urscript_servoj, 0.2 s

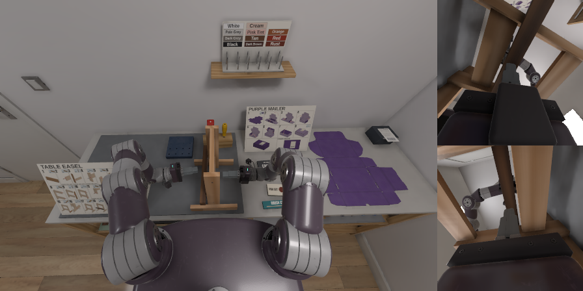R joints 13 68 55 46 -102 -92 -79, 405 -42 165, 1 100 0, 0 0 -100, 0. L joints 22 87 9 80 -103 -89 109, 436 108 161, 16 -99 -4, 26 0 97, 0. Torso joints 858. Base. Head -1 53. Camera 18 -1 925, 60 -1 -80, -2 -100 0
servoj([0.2208, 1.1857, 0.9536, 0.8051, -1.7797, -1.6080, -1.3802]) # right
rq_move(255) # right
servoj([0.3885, 1.5169, 0.1564, 1.3975, -1.8040, -1.5501, 1.8942]) # left
rq_move(255) # left
set_torso([0.858])
set_base([0.000, 0.000, 0.0000])
set_head([-0.0223, 0.9246])

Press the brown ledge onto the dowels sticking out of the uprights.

servoj([0.2572, 1.0951, 1.0802, 0.9047, -1.8301, -1.5845, -1.5134]) # right
servoj([0.4502, 1.4563, 0.2471, 1.5349, -1.8714, -1.5062, 1.7333]) # left
rq_move(254) # left
